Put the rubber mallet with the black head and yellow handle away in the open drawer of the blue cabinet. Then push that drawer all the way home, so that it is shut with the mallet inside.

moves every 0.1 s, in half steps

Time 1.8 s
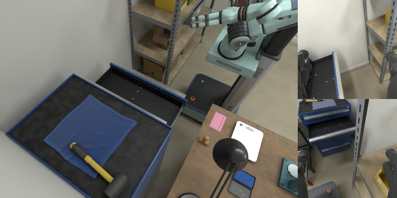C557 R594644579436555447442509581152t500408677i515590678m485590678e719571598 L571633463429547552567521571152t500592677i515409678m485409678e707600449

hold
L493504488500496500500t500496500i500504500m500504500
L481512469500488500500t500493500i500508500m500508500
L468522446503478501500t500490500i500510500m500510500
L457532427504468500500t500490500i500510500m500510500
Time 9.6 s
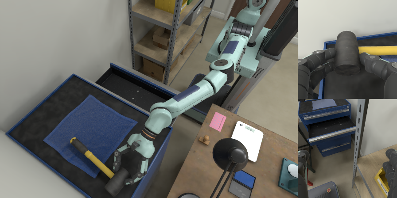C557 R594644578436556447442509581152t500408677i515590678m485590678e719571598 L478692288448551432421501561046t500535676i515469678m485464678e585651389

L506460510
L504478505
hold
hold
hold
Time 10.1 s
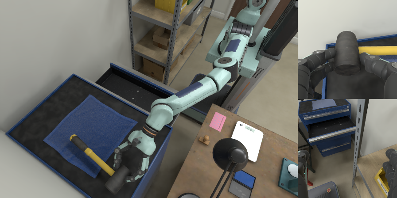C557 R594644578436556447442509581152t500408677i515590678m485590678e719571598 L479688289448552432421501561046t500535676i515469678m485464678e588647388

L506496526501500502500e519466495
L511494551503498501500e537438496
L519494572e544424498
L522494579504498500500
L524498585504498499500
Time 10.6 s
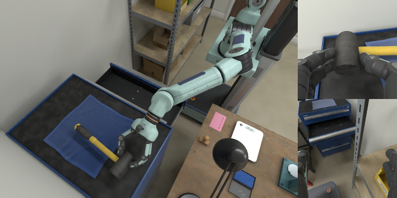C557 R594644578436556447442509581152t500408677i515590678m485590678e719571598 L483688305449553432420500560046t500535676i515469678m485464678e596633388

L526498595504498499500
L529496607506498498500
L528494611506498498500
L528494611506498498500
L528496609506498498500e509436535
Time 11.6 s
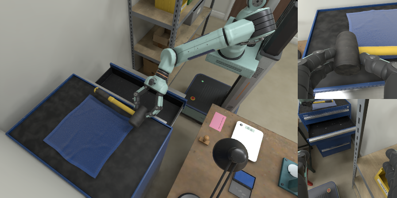C557 R594644578436556447442509581152t500408677i515590678m485590678e719571598 L497688361455560434417500556046t500535676i515469678m485464678e605601404

L526500610506498498500
L528504609505496496500
L526510610505496496500
L525520608505498496500
L523532605507498497500
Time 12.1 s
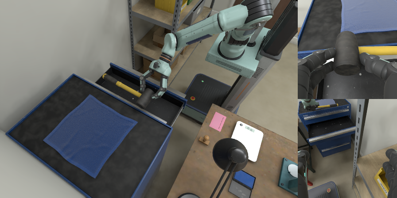C557 R594644579436556447442509581152t500408677i515590678m485590678e719571598 L504692390459565436416500555046t500535676i515469678m485464678e602593414

L522548595507498497500
L517568582509498495500
L511584560509498495500
L505598535509498495500
L501604513509498495500
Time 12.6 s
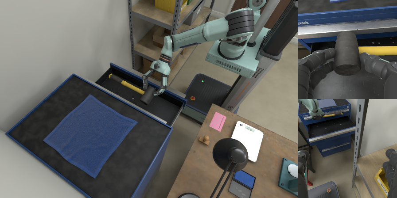C557 R594644579436556447442509581152t500408677i515590678m485590678e719571598 L507713406464571440415501553046t500535676i515469678m485464678e590604409

L498608501507500495500
L496608495507500497500
L495608493507500497500
L495602491506500498500
L495592491
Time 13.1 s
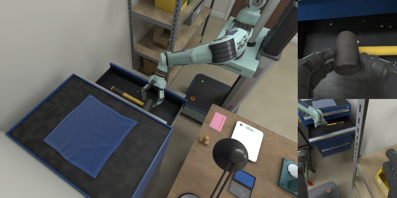C557 R594644579436556447442509581152t500408677i515590678m485590678e719571598 L506742404467576444415502552046t500535676i515469678m485464678e580629399

L495578493503500501500e490584474
L499562498e499580475
L503548503e500560483
L505536509e497538493
L509528512
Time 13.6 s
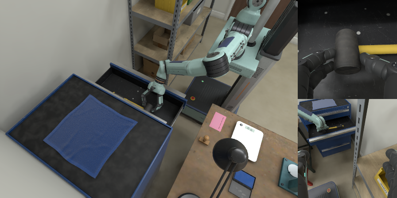C557 R594644579436555447442509581152t500408677i515590678m485590678e719571598 L506756405467576444415501552046t500535676i515469677m485465678e578646395

L507530508
L504528505
L502522499t500473491i500519496m500522493
hold
L501508497
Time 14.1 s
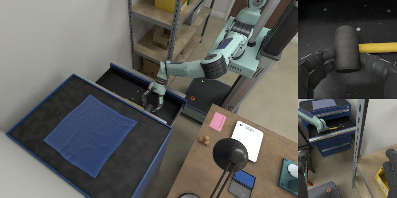C557 R594644579436555447442509581152t500408677i515590678m485590678e719571598 L507759406466575443415501552046t500535676i515469675m485465678e576650395

L501502497
hold
hold
hold
hold
L500498500501500502500
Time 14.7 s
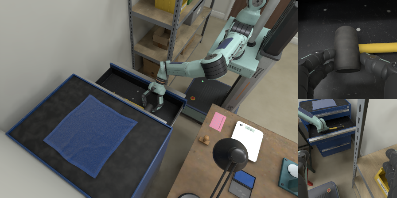C557 R594644579436555447442509581152t500408677i515590678m485590678e719571598 L507758405466575443415501552046t500535676i515469676m485465678e577649395

hold
L500502500502500499500
hold
L500498500501500502500i500519497m500523493
hold
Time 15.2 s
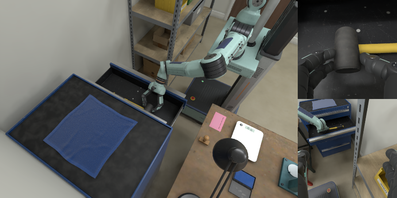C557 R594644579436555447442509581152t500408677i515590678m485590678e719571598 L507758405465574442415501552046t500535676i515469676m485465678e576649395

hold
hold
L500502500502500499500t500478493i500515497m500519494
Lt500492498i500506499m500507498
Lt500501500i500500501m500499500
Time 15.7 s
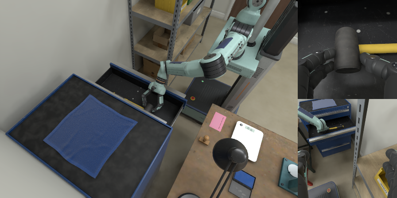C557 R594644579436555447442509581152t500408677i515590678m485590678e719571598 L507758405466573441415502552047t500536677i515469677m485464678e576649396

Li500499500
Li500499500m500499500
Lt500500499i500499500
Lt500502500i500498500m500498500
L500500500t500506500i500492500m500494500
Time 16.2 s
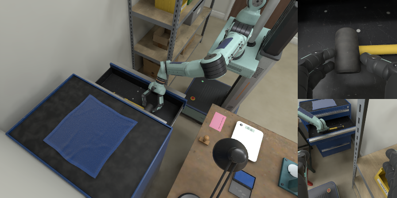C557 R594644579436555447442509581152t500408677i515590678m485590678e719571598 L507758405466574442415501552052t500538676i515466677m485461678e576649395

Lt500509501i500489501m500490500
Lt500507500m500493500
Li500494501m500498500
hold
L501498502502500499500
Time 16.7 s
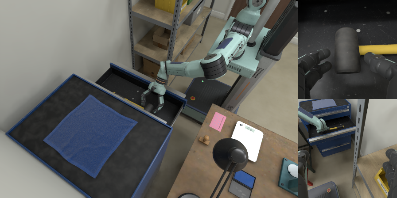C557 R594644579436555447442509581152t500408677i515590678m485590678e719571598 L507758405466574442415501552069t500546676i515456678m485455678e576649395

L507484508507500495500
L514464518
L520436531
L526416544
L528410556501500497500
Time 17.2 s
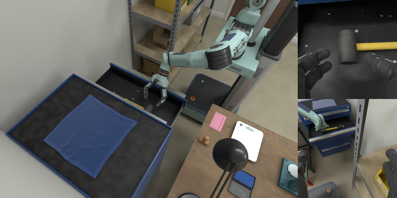C557 R594644579436556447442509581152t500408677i515590678m485590678e719571598 L511743413467576445415501552069t500546676i515455678m485455678e578637397

L526420567503500497500
L523448586503500497500
L520476602503498497500
L517494611504498499500
L517498611504500499500
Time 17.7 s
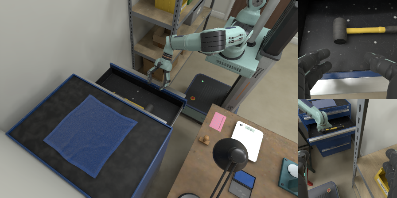C557 R594644579436556447442509581152t500408677i515590678m485590678e719571598 L517734438468579447415500552069t500546676i515455678m485455678e570625409

L517500611503500497500e438508563
L517502611503500497500e439534552
L518518607505500496500e439566541
L515536595506498498500e440586534
L511554567504498499500e451596523
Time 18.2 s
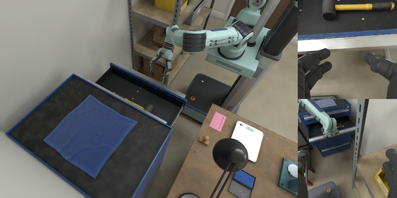C557 R594644579436556447442509581152t500408677i515590678m485590678e719571598 L521739465470581450415500552069t500546676i515455678m485455678e554636422

L506564536502500499500e469598508
L502558512e486588492
L501542502502500499500e498562484
L498520501
L500508500
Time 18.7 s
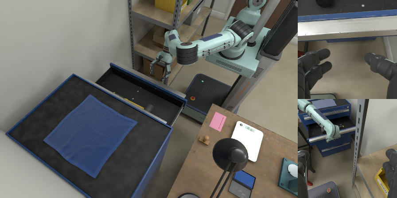C557 R594644579436556447442509581152t500408677i515590678m485590678e719571598 L521750468471582451414500552069t500546676i515455678m485455678e550655422

hold
hold
hold
L495500487
L487502473
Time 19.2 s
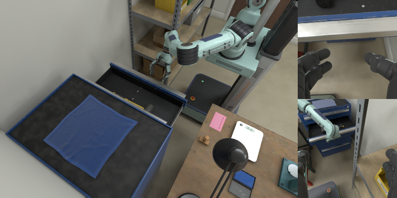C557 R594644579436555447442509581152t500408677i515590678m485590678e719571598 L521750466470582451414500552069t500546676i515455678m485455678e550655421

L482502464
L478500461e524512467
L471500453e529512459
L461500438497502503500e534512455
L450500421e544518447
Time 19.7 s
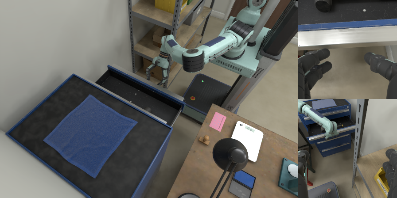C557 R594644579436555447442509581152t500408677i515590678m485590678e719570598 L514751454470582450414500552069t500546676i515455678m485455678e557657412

L445500414497502503500e547518445
L443500408495502504500e548520447
L443500408e545522455
L443500408496502501500e544520457
L443500408495502504500e539520463
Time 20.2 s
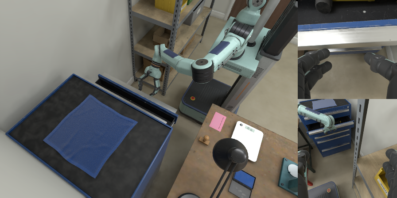C557 R594644579436555447442509581152t500408677i515590678m485590678e719571598 L500751431470580448414500551069t500546676i515455678m485455678e568662400

L443500408e533522470
L446500410495502504500i500501500
L448500415
L452498422
L459498432497502503500
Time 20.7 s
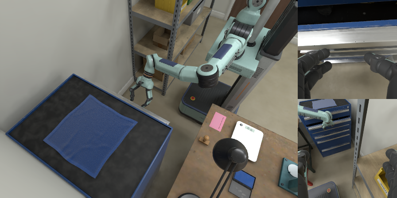C557 R594644579436555447442509581152t500408677i515590678m485590678e719571598 L487751410468578446414500551069t500546676i515455678m485455678e574666395

L465498443
L471498453496502501500e507512495
L475498463
L480500469
L484498476499502503500e500488500
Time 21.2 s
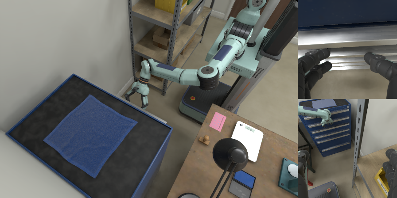C557 R594644579436555447442509581152t500408677i515590678m485590678e719571598 L481751399468577445414500551069t500546676i515455678m485455678e575668394

L490500485e498478501
L492498490e495482504
L495500491e496492501
hold
hold
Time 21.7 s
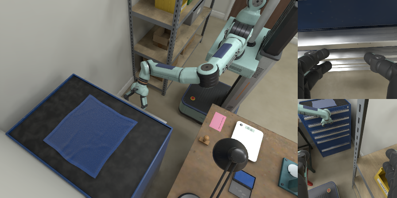C557 R594644579436555447442509581152t500408677i515590678m485590678e719571598 L480751398467577445414500551070t500546676i515454678m485455678e574665395

L497500493
hold
L503496503i500502501
L515488522
L532478550
L546468574
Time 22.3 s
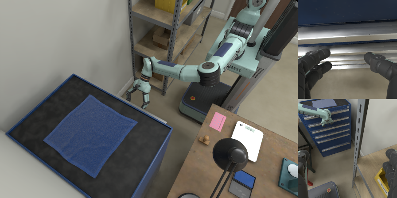C557 R594644578436556447442509581152t500408677i515590678m485590678e719571598 L484747405466576445414499552069t500546676i515455679m485455678e574662395

L550466579
L545470571i500499500
L534478555
L523484543e489484511
L514490525
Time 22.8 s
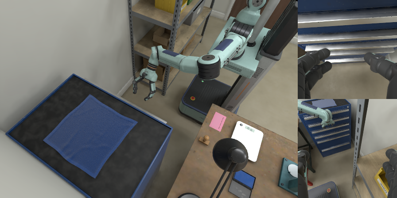C557 R594644579436555447442509581152t500408677i515590678m485590678e719571598 L493741420466576445415499552069t500546676i515455679m485455678e572653398

L506496510
hold
hold
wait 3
L499502503
hold
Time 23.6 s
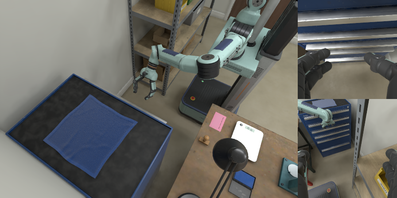C557 R594644579436555447442509581152t500408677i515590678m485590678e719571598 L493741421467577445414500552069t500546676i515455679m485455678e571653398

L500500500
hold
hold
hold
hold
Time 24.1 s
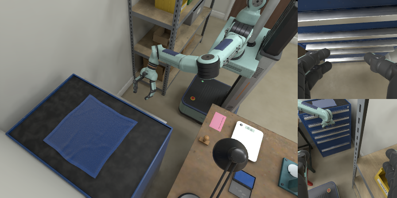C557 R594644579436555447442509581152t500408677i515590678m485590678e719571598 L493741421467577445414500552069t500546676i515455679m485455678e571653398

hold
hold
hold
hold
hold
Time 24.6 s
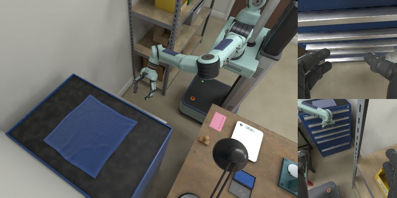C557 R594644579436555447442509581152t500408677i515590678m485590678e719571598 L493741421467577445414500552069t500546676i515455679m485455678e571653398

done
